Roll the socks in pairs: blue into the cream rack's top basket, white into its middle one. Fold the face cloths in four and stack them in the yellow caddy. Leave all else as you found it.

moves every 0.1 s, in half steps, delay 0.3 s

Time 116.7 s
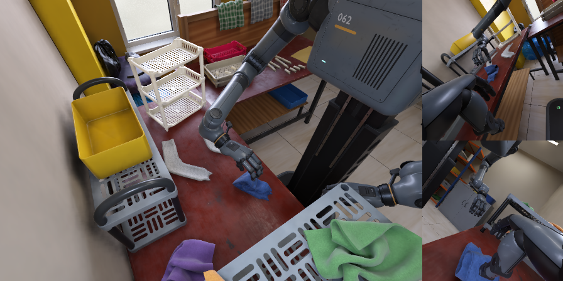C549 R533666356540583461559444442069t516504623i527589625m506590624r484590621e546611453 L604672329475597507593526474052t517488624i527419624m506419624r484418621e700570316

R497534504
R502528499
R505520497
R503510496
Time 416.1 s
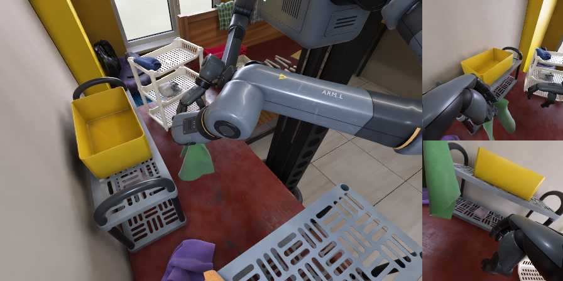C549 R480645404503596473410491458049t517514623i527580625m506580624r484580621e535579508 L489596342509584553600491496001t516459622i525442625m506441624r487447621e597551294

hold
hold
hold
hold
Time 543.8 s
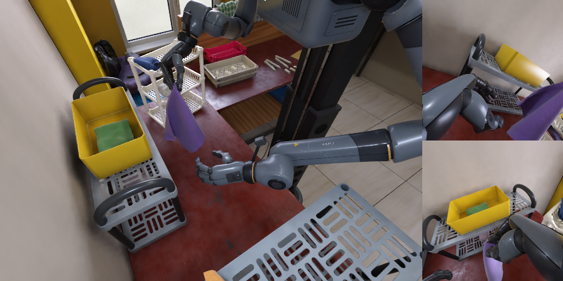C549 R471595389516571431405529509000t516537624i524553626m506551624r487548621e533587493 L496633346451537579583493555039t517481624i526426625m506426625r485426622e616569317

hold
hold
hold
hold
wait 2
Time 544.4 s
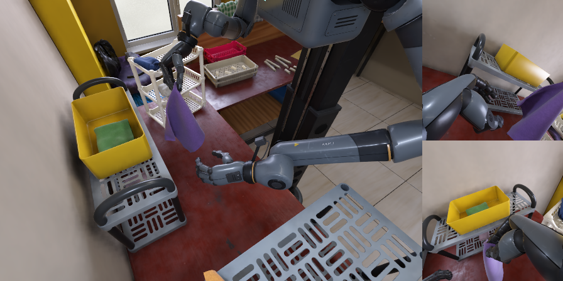C549 R471595389516571431405529509000t516537624i524553626m506551624r487548621e533587493 L496633346451537579583493555039t517481624i526426625m506426625r485426622e616569317

hold
hold
hold
hold
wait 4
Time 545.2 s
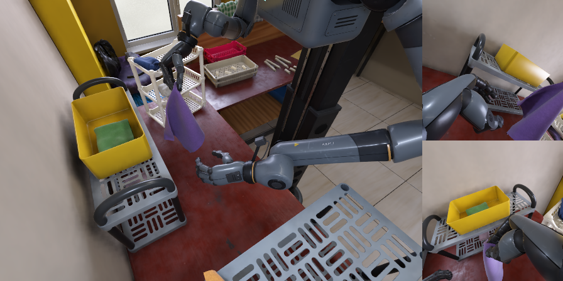C549 R471595389516571431405529509000t516537624i524553626m506551624r487548621e533587493 L496633346451537579583493555039t517481624i526426625m506426625r485426622e616569317

hold
hold
hold
hold
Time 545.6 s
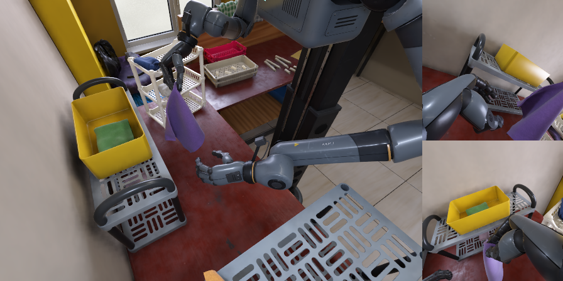C549 R471595389516571431405529509000t516537624i524553626m506551624r487548621e533587493 L496633346451537579583493555039t517481624i526426625m506426625r485426622e616569317

hold
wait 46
L489500510500496500500
L477502520500492500500
L463504534501490502500
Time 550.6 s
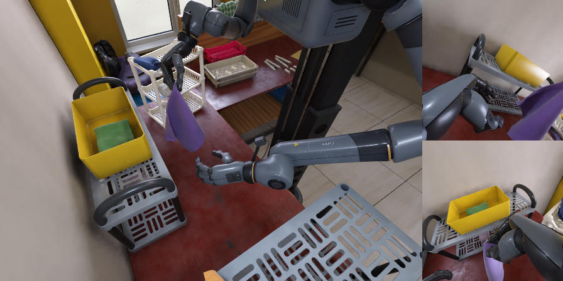C549 R471595389516571431405529509000t515537624i524553626m506551624r487548621e533587493 L496633346451537579583493555039t517481624i526426625m506426625r485426622e616569317

L456504542501488502500
L451504546500486504500
L451506549500486504500
L451508549499488503500
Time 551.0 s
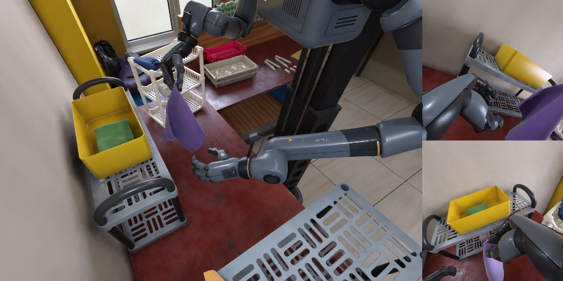C549 R472595389516571431405529509000t515537624i524553626m506551624r487548621e533587493 L491633350447537576580494559039t517481624i526426625m506426625r485426622e615575325

L454508547499492503500
L463506538501494502500
L473504527501494502500
L487502513
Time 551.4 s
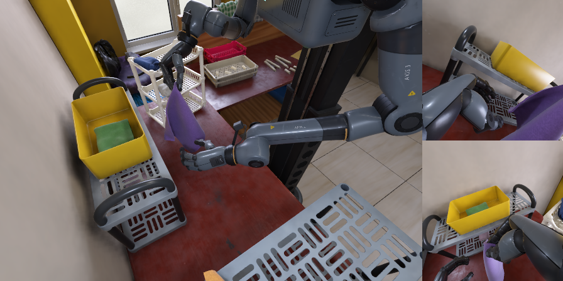C549 R471595389516571431405529509000t515537624i524553626m506551624r487548621e533587493 L480634360439535571575496566039t517481624i526426625m506426625r485426622e611585345

hold
hold
hold
hold
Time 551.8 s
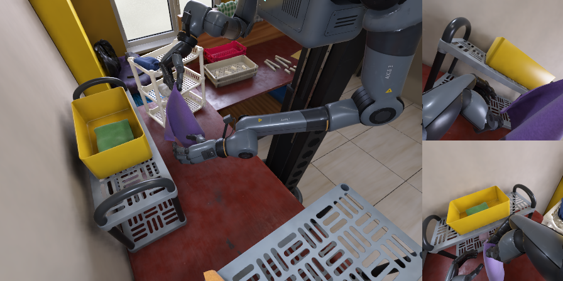C549 R471595390516571431405529509000t515537624i524553626m506551624r487548621e533587493 L474635366436534569572497569039t517481624i526426625m506426625r485426622e606589355

hold
hold
hold
hold
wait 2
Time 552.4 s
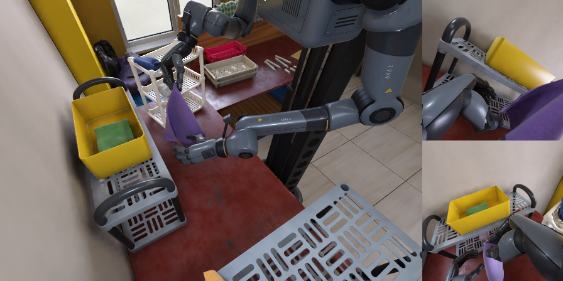C549 R471595389516571431405529509000t515537624i524553626m506551624r487548621e533587493 L474635366436534569572497569039t517481624i526426625m506426625r485426622e606589355

hold
hold
hold
hold
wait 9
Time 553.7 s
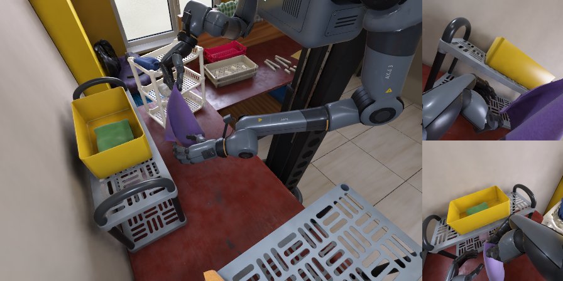C549 R471595389516571431405529509000t515537624i524553626m506551624r487548621e533587493 L474635366436534569572497569039t517481624i526426625m506426625r485426622e606589355

hold
hold
hold
hold
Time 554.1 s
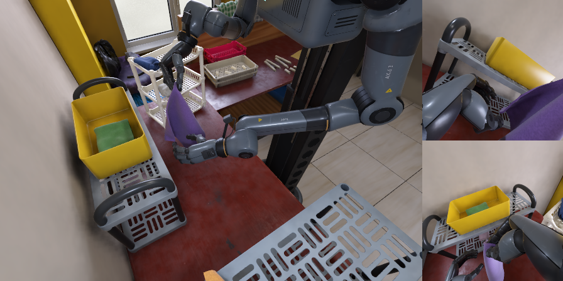C549 R471595389516571431405529509000t515537624i524552626m506551624r487548621e533587493 L474635366436534569572497569039t517481624i526426625m506426625r485426622e606589355

hold
hold
hold
hold
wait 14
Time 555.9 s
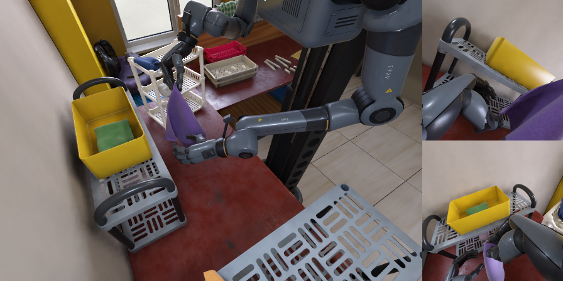C549 R471595389516571431405529509000t515537624i524552626m506551624r487548621e533587493 L474635366436534569572497569039t517481624i526426625m506426625r485426622e606589355

hold
hold
hold
hold
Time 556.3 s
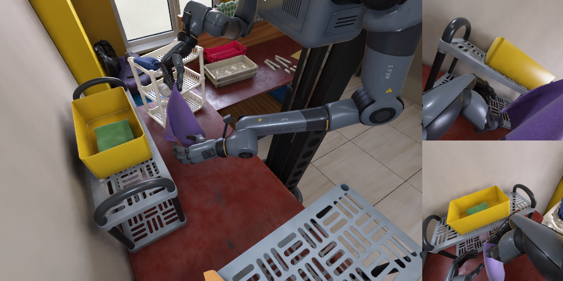C549 R471595389516571431405529509000t515537624i524552626m506551624r487548621e533587493 L474635366436534569572497569039t517481624i526426625m506426625r485426622e606589355

L494502505
L487502511
L479504517
L475506521
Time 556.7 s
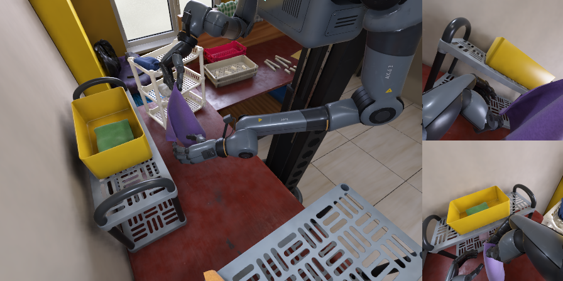C549 R471595389516571431405529509000t515537624i524552626m506551624r487548621e533587493 L474635366436534569572497569039t517481624i526426625m506426625r485426622e605589356

L471504523
L471504523
L472504520
L471504519
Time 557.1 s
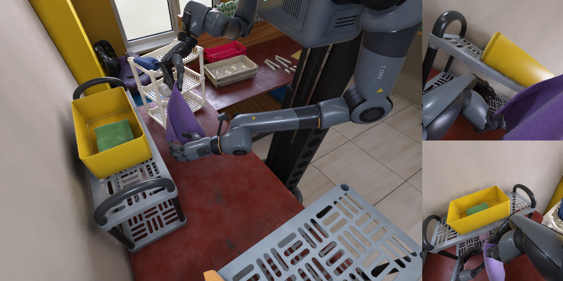C549 R471595389516571431405529509000t515537624i524552626m506551624r487548621e533587493 L469636370436534569572497569039t517481624i526426625m506426625r485426622e602590358

L477502516
L483500511
L492502506
hold
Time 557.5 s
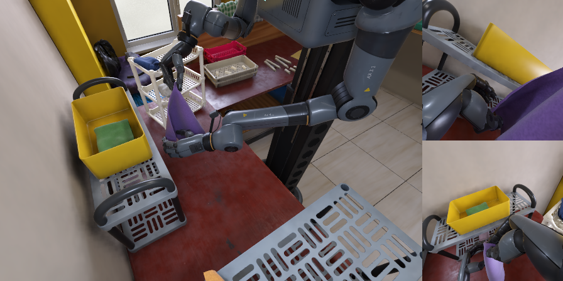C549 R471595389516571431405529509000t515537624i524552625m506551624r487548621e533587493 L462637375436534569572497569039t517481624i526426625m506426625r485426622e595592364

hold
hold
hold
hold
hold
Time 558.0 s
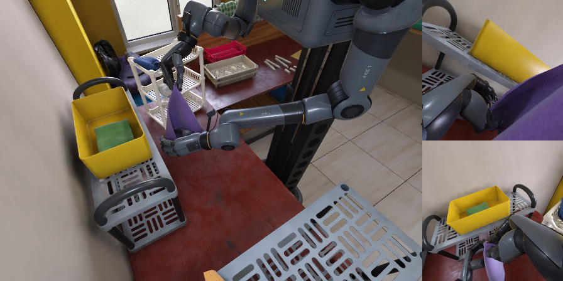C549 R471595389516571431405529509000t515537624i524552625m506551624r487548621e533587493 L461637376436534569572497569039t517481624i526426625m506426625r485426622e593592364

hold
hold
hold
hold
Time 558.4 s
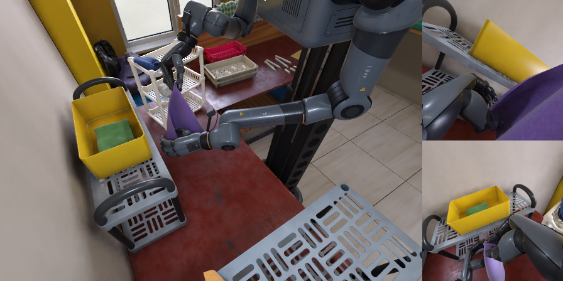C549 R471595389516571431405529509000t515537624i524552625m506551624r487548621e533587493 L461637376436534569572497569039t517481624i526426625m506426625r485426622e594592364

hold
hold
hold
hold
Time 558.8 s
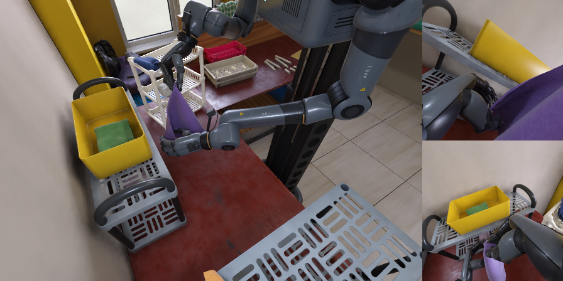C549 R471595389516571431405529509000t515537624i524552625m506551624r487548621e533587493 L461637376436534569572497569039t517481624i526426625m506426625r485426622e594592364

hold
hold
hold
hold
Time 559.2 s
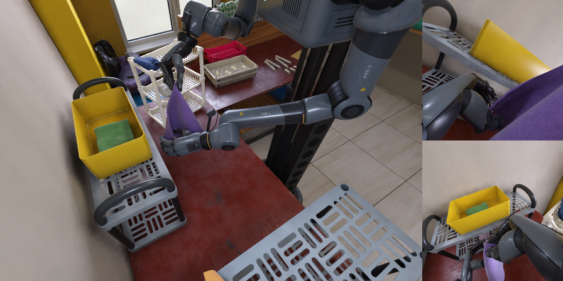C549 R471595389516571431405529509000t514537624i524552625m506551624r487548621e533587493 L461637376436534569572497569039t517481624i526426625m506426625r485426622e594592364

hold
hold
hold
hold
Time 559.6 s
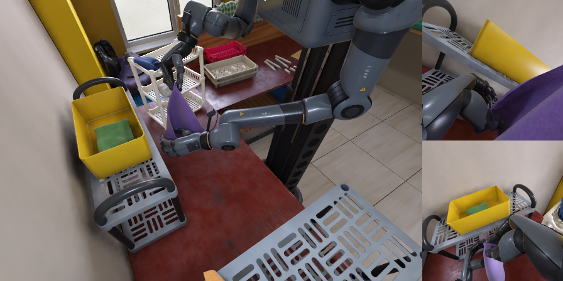C549 R471595389516571431405529509000t514537624i524552625m506551624r487548621e533587493 L461637376436534569572497569039t517481624i526426625m506426625r485426622e594592364

hold
hold
hold
hold
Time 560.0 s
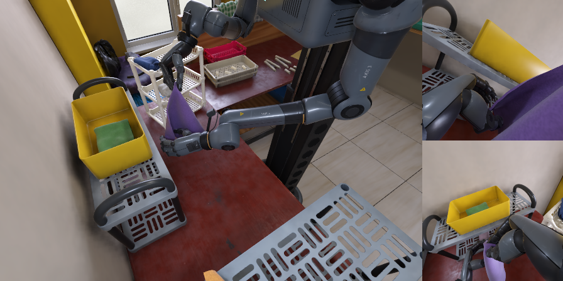C549 R471595389516571431405529509000t514537624i524552625m506551624r487548621e533587493 L461637376436534569572497569039t517481624i526426625m506426625r485426622e594592364

hold
hold
Lt500494500i499505500m500506500r501506499
hold
Lt500494500i499506500m500506500r501506500
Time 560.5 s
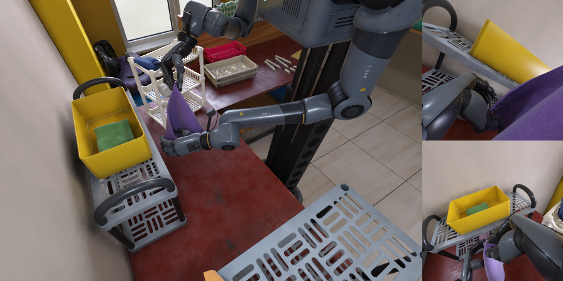C549 R471595389516571431405529509000t514537624i524552625m506551624r487548621e533587493 L461637376436534569572497569039t517481624i526426625m506426625r485426622e594592364

Lt500495500i499506500m500506500r500505500
Lt500495500i499506500m500506500r500505500
Lt500495500i499506500m500506500r500505500
Lt500495500i499506500m500506500r500505500
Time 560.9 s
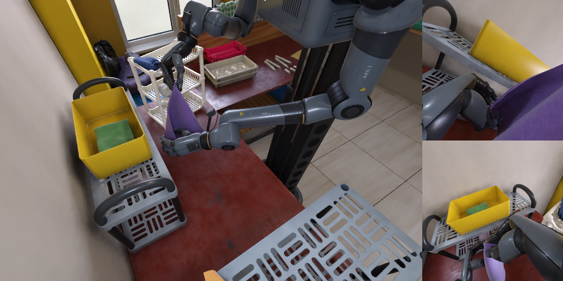C549 R471595389516571431405529509000t514537624i524552625m506551624r487548621e533587493 L461637376436534569572497569029t517476624i526430625m506431625r485431621e594592364

Lt500495500i499506500m500506500r500505500
Lt500495500i499506500m500506500r500505500
Lt500495500i499506500m500506500r500505500
Lt500494500i499507500m500506500r500505500
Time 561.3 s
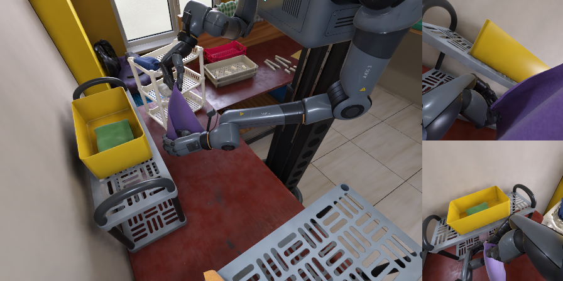C549 R471595389516571431405529509000t514537624i524552625m506551624r487548621e533587493 L461637376436534569572497569014t517470624i525439625m506439625r486438621e594592364

Lt500494499i499507499m500506499r500505500
Lt500494499i499507498m500507499r500505500
Lt500493499i499506498m500506499r500505500
Lt500492497m500502498r501506500
